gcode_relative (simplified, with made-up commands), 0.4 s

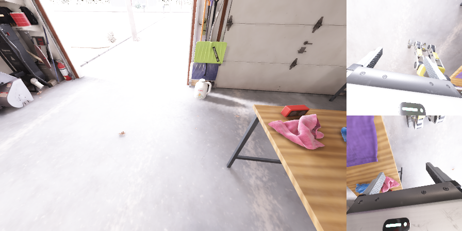R 272 -328 431, 0 0 -100, 0 100 0, 110. L 274 377 439, 0 0 -100, 0 -100 0, 110. Base. Head 5 42. Camera 123 7 528, 74 6 -67, 9 -100 0

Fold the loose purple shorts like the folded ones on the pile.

T1 G91 G1 X0.6 Y0.6 Z-0.1
M100 (base) 2.3 0.0 -1.8
